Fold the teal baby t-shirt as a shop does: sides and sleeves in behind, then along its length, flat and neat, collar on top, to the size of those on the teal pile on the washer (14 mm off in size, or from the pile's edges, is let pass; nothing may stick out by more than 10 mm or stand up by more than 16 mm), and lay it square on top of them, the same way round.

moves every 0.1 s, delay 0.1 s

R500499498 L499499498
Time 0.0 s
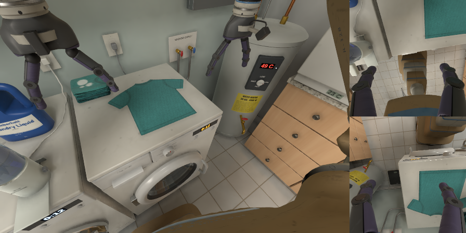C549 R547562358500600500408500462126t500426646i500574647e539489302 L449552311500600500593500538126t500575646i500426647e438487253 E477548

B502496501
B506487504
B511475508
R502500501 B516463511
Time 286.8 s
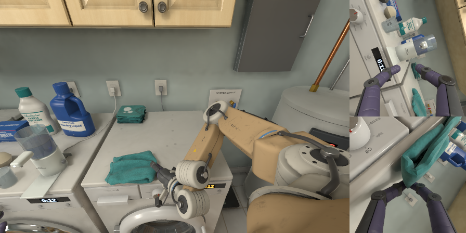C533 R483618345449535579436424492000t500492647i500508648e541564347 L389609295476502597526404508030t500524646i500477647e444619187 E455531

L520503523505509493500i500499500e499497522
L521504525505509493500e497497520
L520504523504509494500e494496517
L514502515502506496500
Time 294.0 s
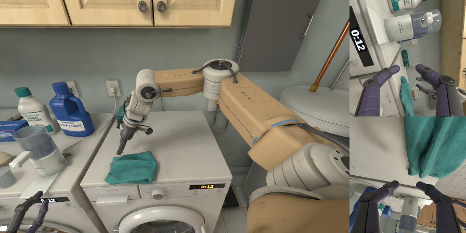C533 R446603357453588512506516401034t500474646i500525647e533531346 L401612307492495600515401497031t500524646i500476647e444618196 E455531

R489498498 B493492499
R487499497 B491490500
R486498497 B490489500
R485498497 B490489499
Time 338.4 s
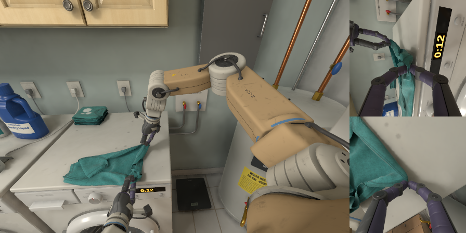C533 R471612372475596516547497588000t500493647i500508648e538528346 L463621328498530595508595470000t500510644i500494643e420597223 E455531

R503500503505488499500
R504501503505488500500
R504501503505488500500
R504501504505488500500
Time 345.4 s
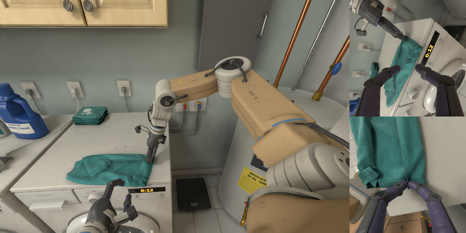C533 R477619353476597493527514595000t500493647i500508648e543530347 L463608312506548588541579454029t500523646i500477647e421606211 E455531

R499501494t500516491i500476487
R499498493t500506496i500490495
R499496493t500492498i500507498
R499495495t500497499i500503499
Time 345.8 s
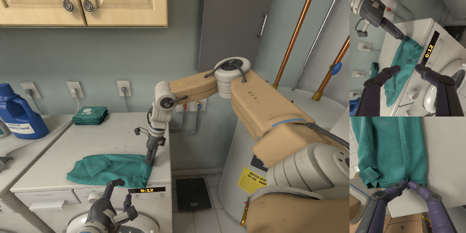C533 R476620351476597493527514595000t500492647i500508648e543531347 L463608312506548588541579454029t500523646i500477647e421606211 E455531

R499494497t500489499i500511499
R500492497t500494500i500507500
R500489497t500494500i500507500
R500486496
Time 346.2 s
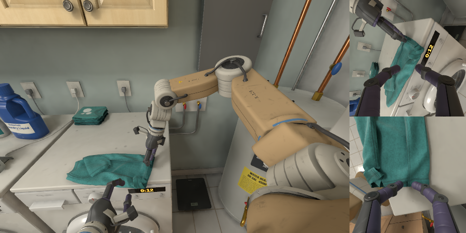C533 R476617350476597493527514595018t500482646i500517646e543529347 L463608312506548588541579454029t500523646i500477647e421606211 E455531

R498483493501501500500t500498500
R496482490501503501500t500498500
R494483487501504502500t500499500i500501500
R494487486502504502500t500499500
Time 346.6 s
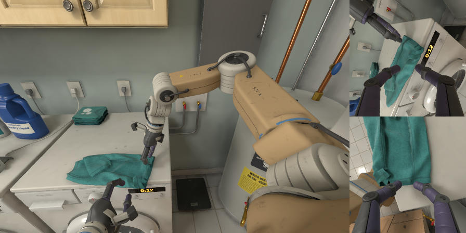C533 R475611348475597495530513595023t500480646i500519646e544526346 L463608312506547588541579454029t500523646i500477647e421606211 E455531

R492492486502504502500
R491496485502504502500
R490499484501503502500
R490499485501503502500
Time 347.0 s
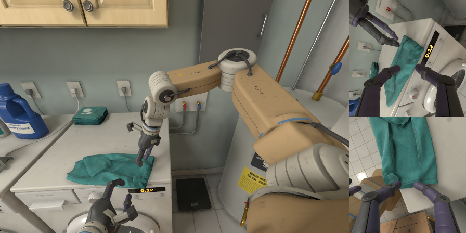C533 R471609342472596499535511593024t500479646i500520646e543525346 L463608312506548588541579454029t500523646i500477647e421606211 E455531

R494498490
R498498495
hold
hold
R498501499496496500500
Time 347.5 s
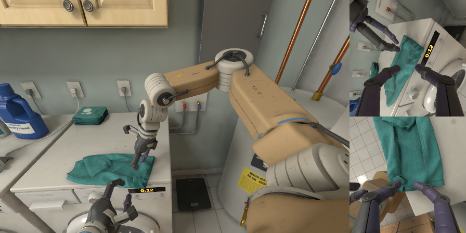C533 R469609340471596500537511592024t500479646i500520646e541525345 L463608312506548588541579454029t500523646i500477647e421606211 E455531

R496503499493492500500
R496505499491491499500
R497505498491491499500i500499500
R497505497491491499500i500500501
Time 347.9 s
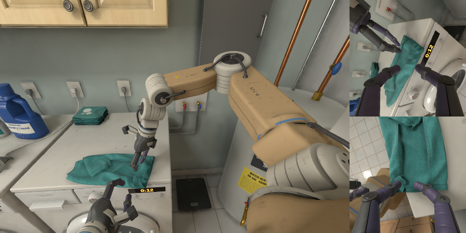C533 R467611339472595487527521594024t500479646i500520646e539528346 L463608312506548588541579454029t500523646i500477647e421606211 E455531

R497505497491491500500i500499500
R498506498491491500500t500501500i500499500
R499506497491491499500i500500499
R499506497493493499500
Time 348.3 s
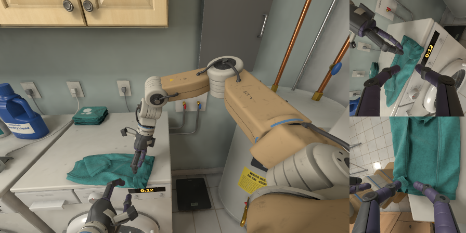C533 R467613339475593473516532593023t500479646i500519647e536530346 L463608312506548588541579454029t500523646i500477647e421606211 E455531

R499506496495495499500
R500506496496496500500
R501507496496496500500
R500507496497496500500t500503499i500495499
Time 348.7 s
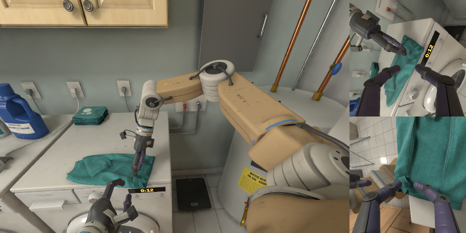C533 R466616337479590463509540591023t500480646i500519646e532533346 L463608312506548588541579454029t500523646i500477647e421606211 E455531

R500507496497496500500t500501500i500499500
R500505494t500504499i500494499
R500502493t500501501i500499501
R501499493500500499500t500504499i500494498
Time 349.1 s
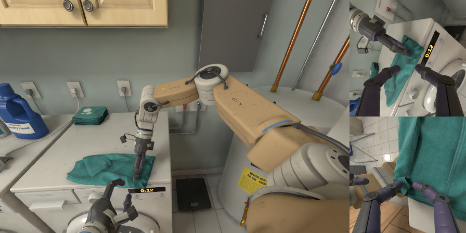C533 R466620336481589458504544590016t500483645i500516645e530535345 L463608312506548588541579454029t500523646i500477647e421606211 E455531

R501499494t500502501i500499501
R500499495500500500500t500505499i500493498
Rt500511495i500483493
Rt500518491i500474487
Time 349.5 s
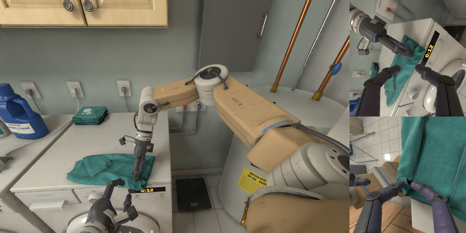C533 R466620334481589458504544590006t500488645i500510645e530535345 L463608312506548588541579454029t500523646i500477647e421606211 E455531

hold
R500499500t500514494i500481490
Ri500481490
R501499500
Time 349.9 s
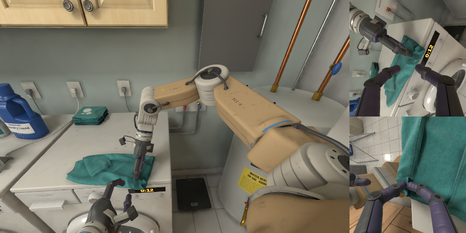C533 R466620334481589458504544590000t500490644i500506643e530535345 L463608312506548588541579454029t500523646i500477647e421606211 E455531

Rt500515493i500480489
R500498500
Ri500479489
R500499499
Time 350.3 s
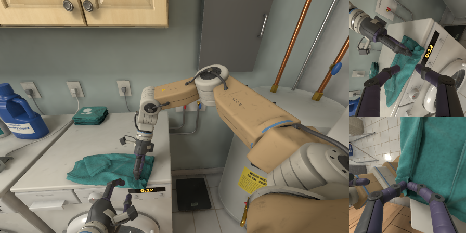C533 R466620335481589458504544590000t500491644i500507643e529535345 L463608312506548588541579454029t500523646i500477647e421606211 E455531

hold
hold
hold
hold
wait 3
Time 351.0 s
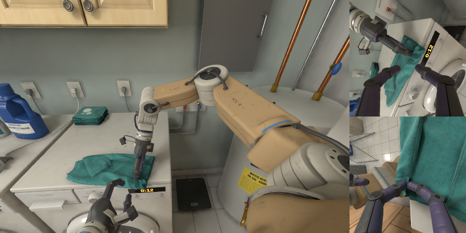C533 R466620335481589458504544590000t500491644i500507644e529535345 L463608312506548588541579454029t500523646i500477647e421606211 E455531

hold
hold
hold
hold
hold
Ri500478488
hold
hold
Rt500515492
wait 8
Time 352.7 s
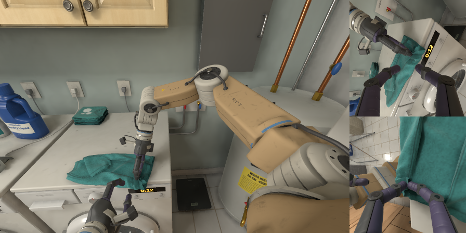C533 R466620335481589458504544590000t500491644i500507644e529535345 L463608312506548588541579454029t500523646i500477647e421606211 E455531

hold
hold
hold
hold
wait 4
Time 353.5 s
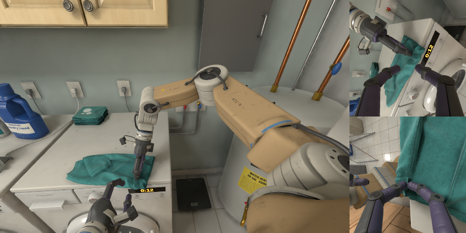C533 R466620335481589458504544590000t500491644i500507644e529535345 L463608312506548588541579454029t500523646i500477647e421606211 E455531

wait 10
R502495498
R504492499
R505491499
R505492499500500499500
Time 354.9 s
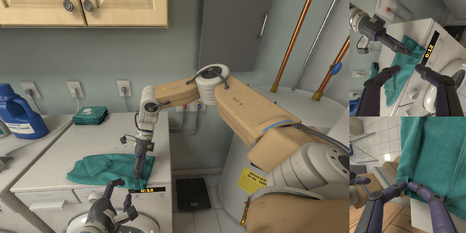C533 R467619335481589458504544590000t500491644i500507644e531534346 L463608312506548588541579454029t500523646i500477647e421606211 E455531

R505494499501501499500
R505496500501501499500
R506497500501501499500
R507498500502502499500
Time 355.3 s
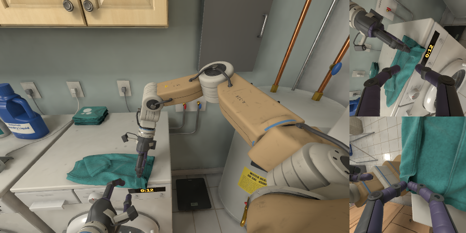C533 R469617335482589459506543590000t500491644i500507644e532533346 L463608312506548588541579454029t500523646i500477647e421606211 E455531

R507498500502502499500
R507498500502502499500
R507498500502502499500
R506498500502501499500
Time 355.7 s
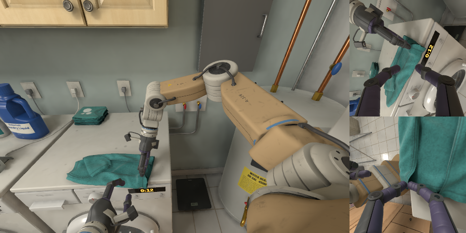C533 R472617336482591462509540591000t500491644i500507644e536532346 L463608312506548588541579454029t500523646i500477647e421606211 E455531

R506499501
R506500502501501499500
R506501502
R506502502
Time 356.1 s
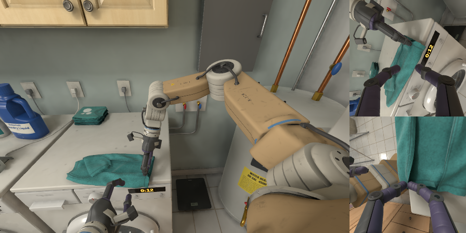C533 R475617337482591463511539592000t500491644i500507644e538532347 L463608312506548588541579454029t500523646i500477647e421606211 E455531

R506503502
R506503502
hold
R501500499
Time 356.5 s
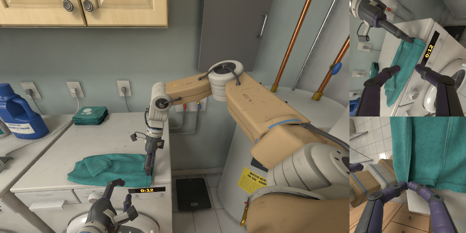C533 R477619339482591463511539592000t500491644i500507644e539533347 L463608312506548588541579454029t500523646i500477647e421606211 E455531

hold
hold
hold
hold
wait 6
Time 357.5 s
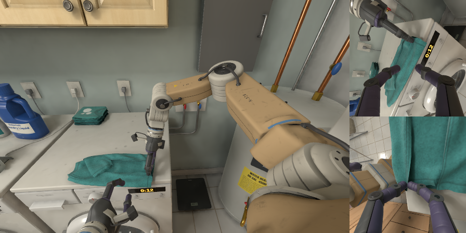C533 R477619339482591464511539592000t500491644i500507644e539533347 L463608312506548588541579454029t500523646i500477647e421606211 E455531

hold
hold
hold
hold
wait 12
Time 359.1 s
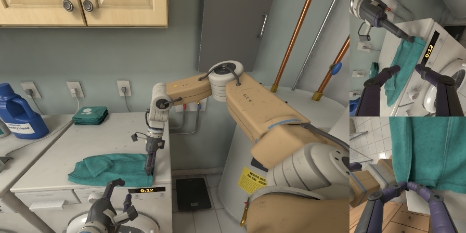C533 R477619339482591464511539592000t500491644i500506644e539533347 L463608312506548588541579454029t500523646i500477647e421606211 E455531

hold
hold
hold
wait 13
R501499501500500501500
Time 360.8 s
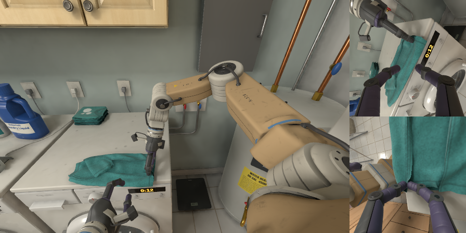C533 R477619339482591464511539592000t500491644i500506644e539533347 L463608312506548588541579454029t500523646i500477647e421606211 E455531

R501500503500499501500
R501500503
R500500501
R500501500
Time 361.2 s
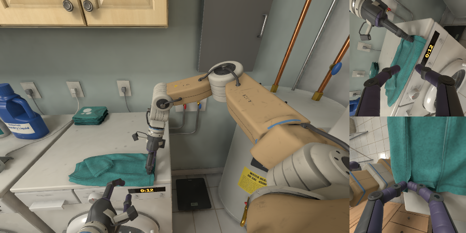C533 R477620340482591463510539592000t500491644i500506644e539533347 L463608312506548588541579454029t500523646i500477647e421606211 E455531

R500501500t500515493
R501499503t500510495i500485492
R502497505t500500499i500499499
R502495504t500493502i500509502
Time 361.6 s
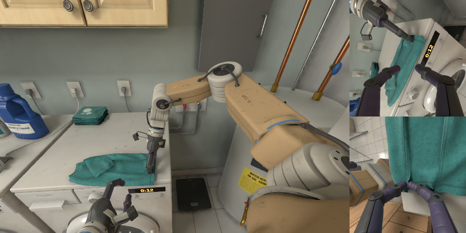C533 R478620342482591463510539592000t500491644i500506644e539534347 L463608312506548588541579454029t500523646i500477647e421606211 E455531

R501495502t500490502i500513503 L500499498500499499500
R500494500 L496497497500497494500
R500492500i500507501 L492495496499494488500
R500488500 L489494495499493485500e519512490
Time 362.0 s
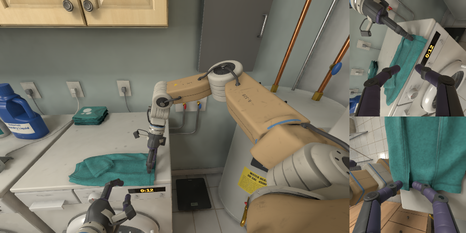C533 R478619343482591463510539592020t500481646i500518647e539533347 L462608312507548588547576455029t500523646i500477647e421607210 E455531

R500485500501501500500i500501500 L488494495499492485500t500499500i500501500e520511491
R496483500502507500500 L488494496500492485500e522510493
R491482500503513500500t500499500 L488494496500493485500e525510495
R489483501503515501500 L487495497499493486500e526507498
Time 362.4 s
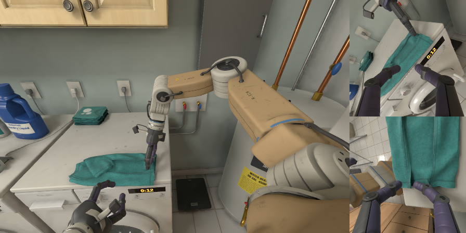C533 R476612344478592467518537591022t500480646i500519647e541529347 L456606310508547588569561461028t500522646i500478647e433613205 E455531

R488484501504516501500 L486495497499492486500e526505501
R487485502504516500500 L487495497499492485500e520502503
R487486501504515500500 L488496497499493486500e509499505
R491491500502509500500 L492497498500496491500e495497505
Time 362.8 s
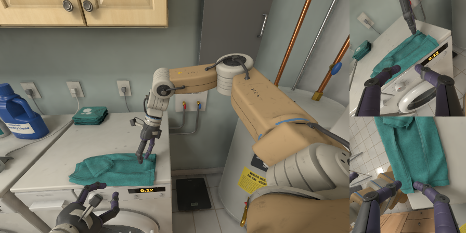C533 R471607345473593476536533587023t500480646i500519647e542528346 L451604310508547588583546467028t500522646i500478647e440614205 E455531

R497496499501504500500 Le483496503
R498498499501503501500i500501500 L498498499500499498500e482496503
R493495500502508501500 L493497499499496493500e495497504
R488493501503513500500 L489498499499494488500
